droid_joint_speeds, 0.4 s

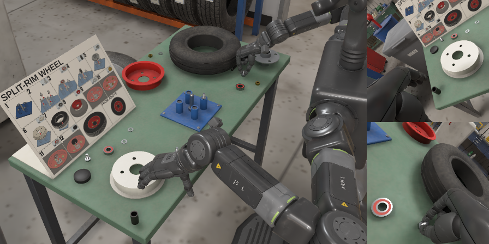R joints 79 93 -89 132 -129 52 -127, 380 -363 26, 0 1 -100, 100 -1 0, 0, tips 14 37 125, 16 56 126, 7 43 69, -10 40 61, -21 39 56. L joints 63 103 -47 126 86 -63 30, 369 414 168, 0 0 -100, -100 0 0, 96, tips 15 12 123, 21 -106 124, 4 -106 125, -13 -107 122, -28 -104 102. Torso joints 247. Base. Camera 92 984 940, 29 -69 -66, -92 -38 0

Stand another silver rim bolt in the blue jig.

[0.09, -0.07, 0.13, 0.03, 0.18, 0.16, -0.09, 1.00, -0.001, -0.006, 0.001, 0.000, 0.000, 0.000, 0.000, 0.003, -0.002, 0.000, 0.002, -0.002, -0.001, 0.003, -0.004, 0.00, 0.00, 0.00, 0.00, 0.00, 0.00, 0.00, 0.00, 0.000, 0.000, 0.000, 0.000, 0.000, 0.000, 0.000, 0.000, 0.000, 0.000, 0.000, 0.000, 0.000, 0.000, 0.000, 0.000, 0.000, 0.000, 0.000]
